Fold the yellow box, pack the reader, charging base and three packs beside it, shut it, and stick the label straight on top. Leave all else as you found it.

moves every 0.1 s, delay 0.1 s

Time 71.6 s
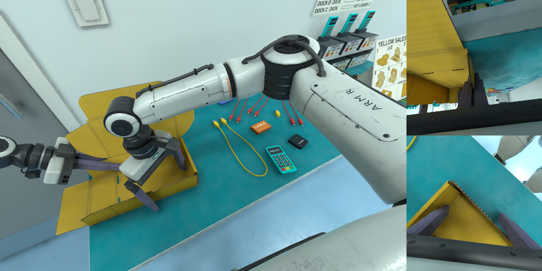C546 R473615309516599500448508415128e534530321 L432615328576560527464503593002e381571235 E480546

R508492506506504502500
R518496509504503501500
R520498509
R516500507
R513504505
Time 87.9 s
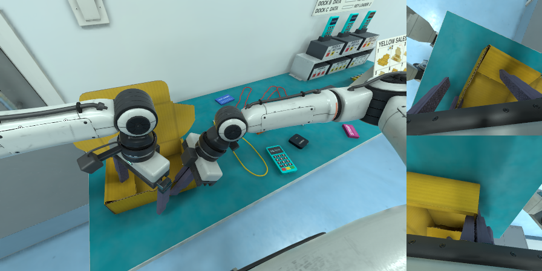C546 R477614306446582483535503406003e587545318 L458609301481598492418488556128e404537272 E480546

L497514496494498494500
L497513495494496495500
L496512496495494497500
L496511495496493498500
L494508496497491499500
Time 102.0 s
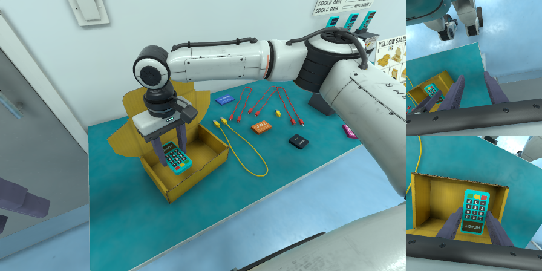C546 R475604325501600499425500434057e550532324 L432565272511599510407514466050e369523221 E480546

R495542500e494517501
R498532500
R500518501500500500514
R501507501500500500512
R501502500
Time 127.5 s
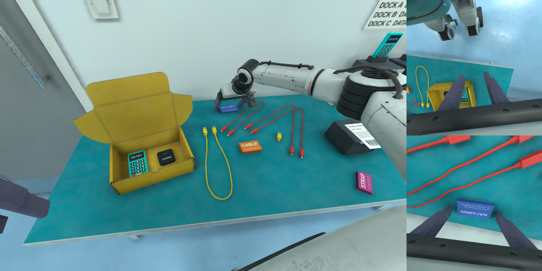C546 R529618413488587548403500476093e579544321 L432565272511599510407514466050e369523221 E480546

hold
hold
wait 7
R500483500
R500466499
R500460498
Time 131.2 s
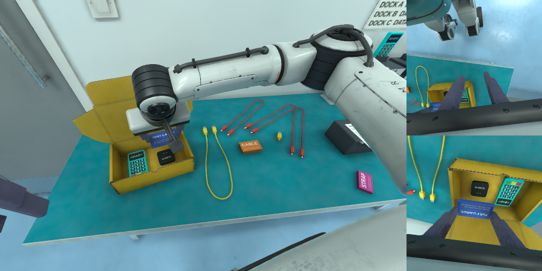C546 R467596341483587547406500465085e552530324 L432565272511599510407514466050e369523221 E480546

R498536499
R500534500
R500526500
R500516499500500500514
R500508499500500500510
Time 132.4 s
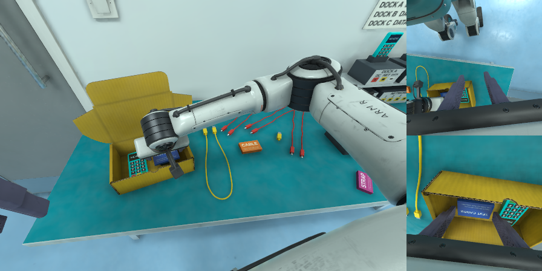C546 R466614341482587547407500465095e550540324 L432565272511599510407514466050e369523221 E480546

R500464500
R502459500
R505463501
R510468502
R516473503499500499510
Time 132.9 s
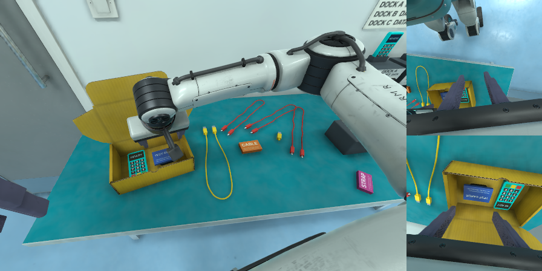C546 R468594341482586547407500464095e554529324 L432565272511599510407514466050e369523221 E480546

R527482505495502498500e524487499
R537490505491503498500
R545497506489504497500
R552503507489504496500
R555505508489504497500
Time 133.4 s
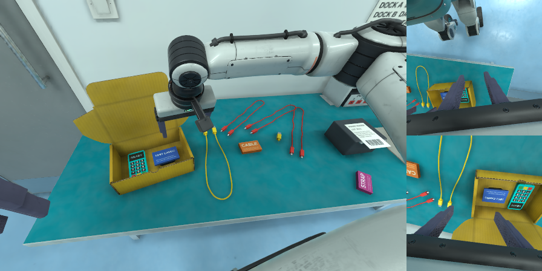C546 R490590344488593534405499470105e573527322 L432565272511599510407514466050e369523221 E480546

R557506508489504497500e543503488
R558507508489504496500e539501486
R557506508489504496500
R556506508489504496500
R554507507489504496500
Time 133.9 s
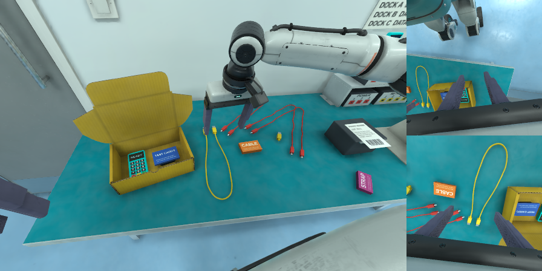C546 R522593349495599514403499477105e596529314 L432565272511599510407514466050e369523221 E480546

R548510505489504496500
R540512505490504497500
R530516504494503498500
R521520503
R512523503e504504497
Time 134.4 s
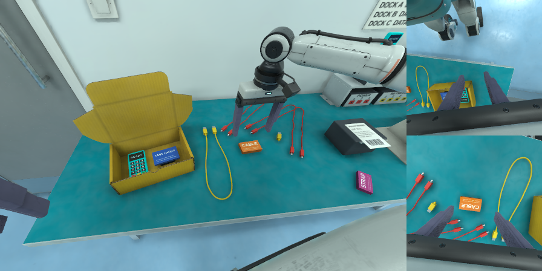C546 R542601351499600500402499482105e604533309 L432565272511599510407514466050e369523221 E480546

R505524502
R502514501
R501504500
hold
hold
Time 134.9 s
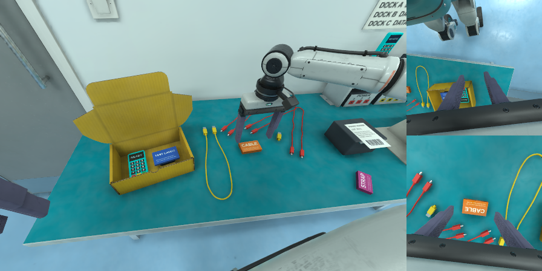C546 R543607351500600500402500482105e605535308 L432565272511599510407514466050e369523221 E480546

R499519500
R499535501500501500500
R500531501
R500517500
R500507500
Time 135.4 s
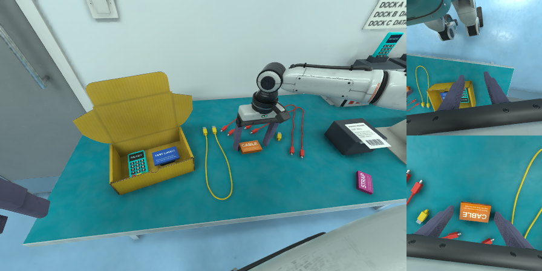C546 R543619351500600500401500483105e604539309 L432565272511599510407514466050e369523221 E480546

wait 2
R500500500500500500460
R500500500500500500460
R500500500500500500460
hold
R500500500500500500462
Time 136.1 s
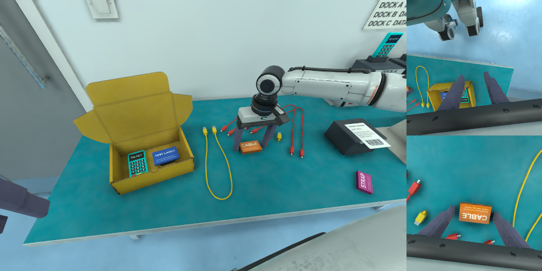C546 R543620351500600500401500483077e604539309 L432565272511599510407514466050e369523221 E480546

hold
R500500500
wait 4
R500483500
R500466500
R498461500e501485500 Le500500500
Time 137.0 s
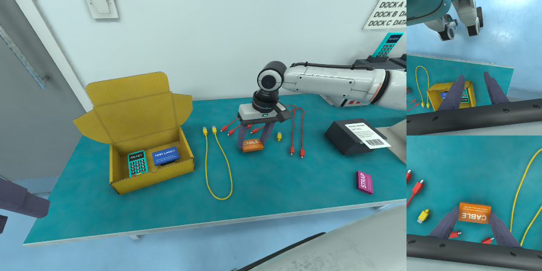C546 R543612352500600500401500483074e604537308 L432565272511599510407514466050e369523221 E480546

R495463499
R490467498
R483472497
R473478496500498499500
R464484495500496500500
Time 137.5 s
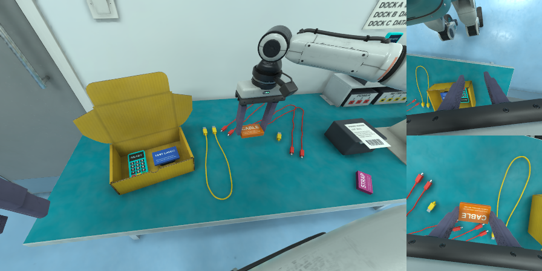C546 R535595350500600500402500482074e599531312 L432565272511599510407514466050e369523221 E480546

R455491493500496500500e469493517
R449494492500496500500e462492518
R445496491500496500500e457493517
R443497490500496501500
R443497491500496501500
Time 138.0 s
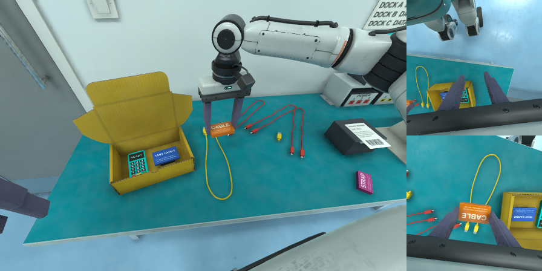C546 R507592346501600500403501474074e577527321 L432565272511599510407514466050e369523221 E480546

R443498491500496501500
R445500491501496501500
R447501492501495501500e453497501
R453505493501495501500
R460511494501496501500
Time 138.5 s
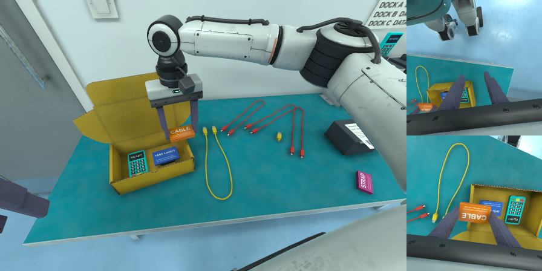C546 R477592341500600500406500466074e550527323 L432565272511599510407514466050e369523221 E480546

R470521495
R480528497
R489535499
R495538499
R498530499
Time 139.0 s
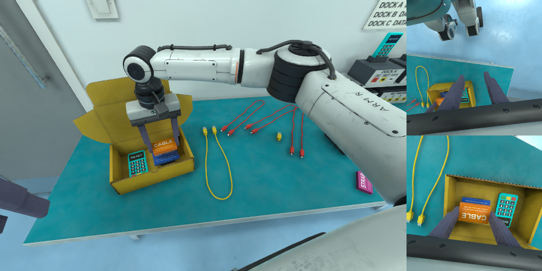C546 R467609339500600500407500464074e540536322 L432565272511599510407514466050e369523221 E480546

R499518500500500500514
R500507500500500500512
R500502500
hold
hold
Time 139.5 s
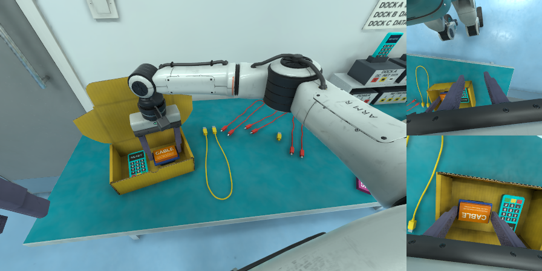C546 R467613339500600500407500464086e539539322 L432565272511599510407514466050e369523221 E480546

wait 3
R502479500e502485501 Le500500500
R504459500
R510455499
R518464497499501500480
R528473496499504500500
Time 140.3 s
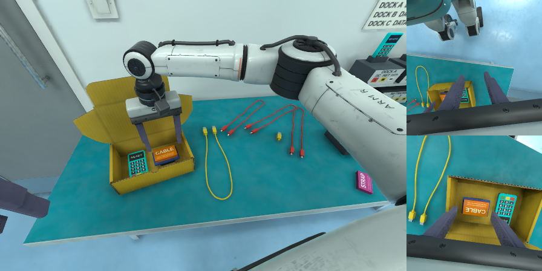C546 R470598339500600501406500465086e545529323 L432565272511599510407514466050e369523221 E480546

R538482494500507499500
R547491493500509499500e545492501
R553497492499510500500e552496498
R557500492499510500500e555501494
R559502492499510499500e556502489
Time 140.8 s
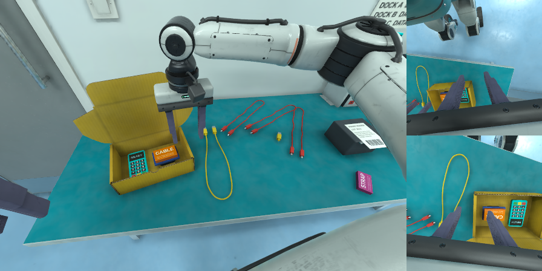C546 R494591335499600501402499479066e572527322 L432566272511599510407514466050e369523221 E480546

R560502491499510499500e555502484
R560502491499510499500e555504479
R560503491499510499500e554505474
R560503491499510499500
R560503492499510499500
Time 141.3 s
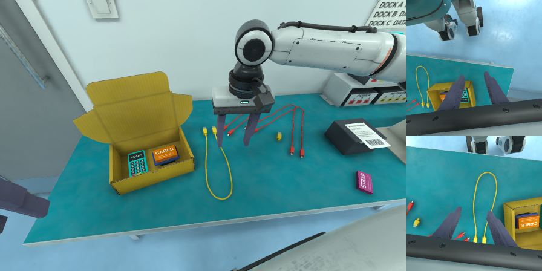C546 R527592330499600501400499498066e603529309 L432565272511599510407514466050e369523221 E480546

R560503492499509499500
R560502491499509499500
R560502491499510499500
R560502491500510499500
R559502491500510499500
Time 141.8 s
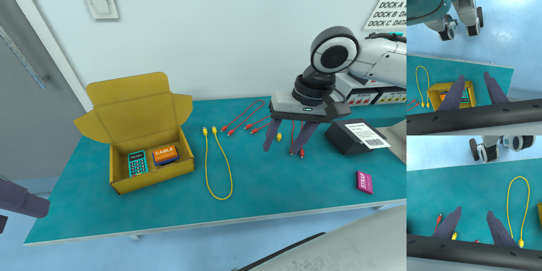C546 R560593325500600500401500517066e626534283 L432565272511599510407514466050e369523221 E480546

R559502492499510499500
R560502492499510499500
R560502491500510499500e511510453
R559502491500509499500e507510459
R557503492500509499500e504508464
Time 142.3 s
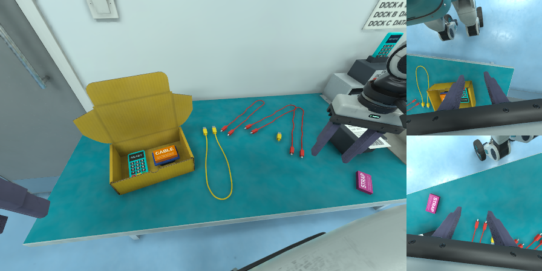C546 R594594320500600500406499535066e634539256 L432565272511599510407514466050e369523221 E480546

R555504493500510499500e502506469
R549506493500510499500e500505477
R542509494500509499500
R531514496
R521519497500502499500
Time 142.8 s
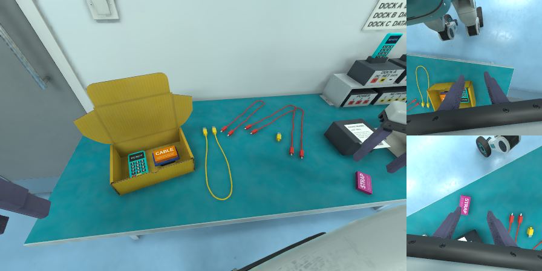C546 R620598316500600500414500551066e635542243 L432566272511599510407514466050e369524221 E480546

R512522498
R506523499
R502515500
hold
hold
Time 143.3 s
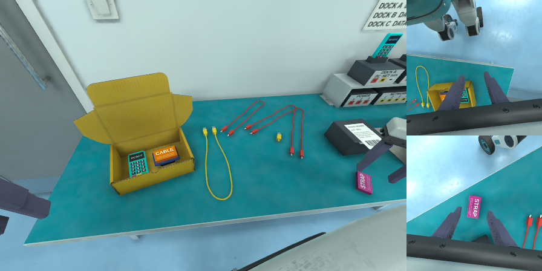C546 R625608316500600500414500551066e635541241 L432566272511599510407514466050e369523221 E480546

hold
R501518500500499500500
R502535500e500503501
R502530500e500504501
R500517500
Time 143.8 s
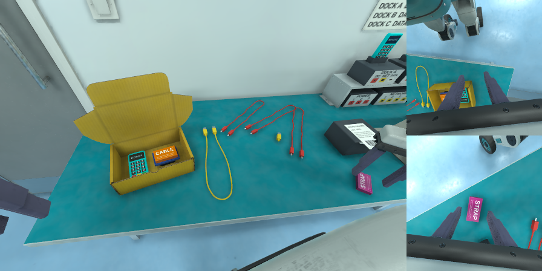C546 R626617315500600499414501551066e635541242 L432565272511599510407514466050e369523221 E480546

R500507499
R500502500
hold
R500500500500500500460
R500500500500500500460
R500500500500500500460
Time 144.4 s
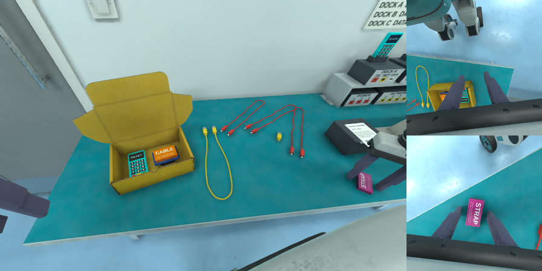C546 R626620316500600500414500551066e635541242 L432565272511599510407514466050e369523221 E480546

R500500500500500500460
R500500500500500500479
hold
hold
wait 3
R500483500
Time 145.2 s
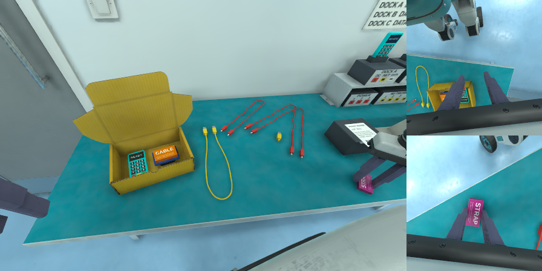C546 R626620316500600500414500551034e635541242 L432565272511599510407514466050e369523221 E480546

R500466500
R498461500
R495464500e500502502
R490468501
R482472503499499500500
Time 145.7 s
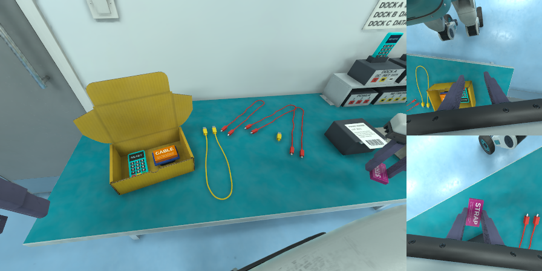C546 R623601316500600501414500551034e635541242 L432565272511599510407514466050e369523221 E480546

R472480505499496500500
R462487506500492501500
R453492507500490501500
R446496508500490500500
R443499509500491500500e496497536
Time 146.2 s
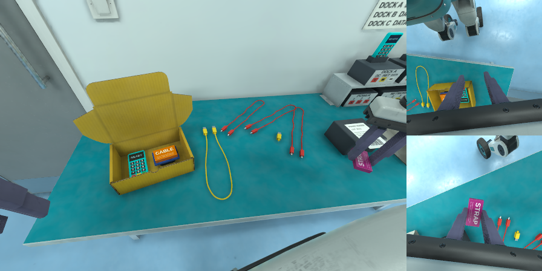C546 R601594319501600500407501538034e635538254 L432565272511599510407514466050e369523221 E480546

R441500509500491501500e494497541
R440499509500490501500
R440500508500490501500
R440500508500491501500
R441500509500491501500
